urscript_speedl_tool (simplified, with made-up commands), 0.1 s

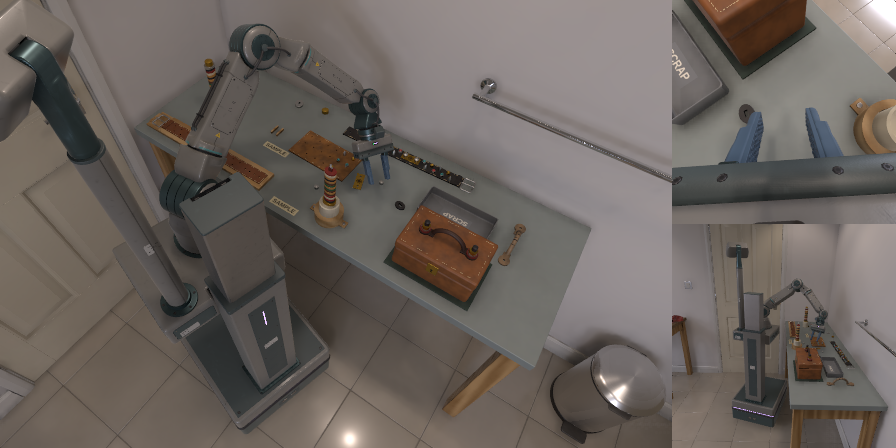R 161 993 853, 25 78 -58, -92 0 -39, 43. Base. Camera 1118, 3 82 57, 100 -3 0

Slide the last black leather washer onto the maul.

speedl(in_tool([-0.052, -0.118, 0.117, 0.44, 0.00, -0.51]), a=5)
rq_move(155)
set_base([0.000, 0.000, 0.00])
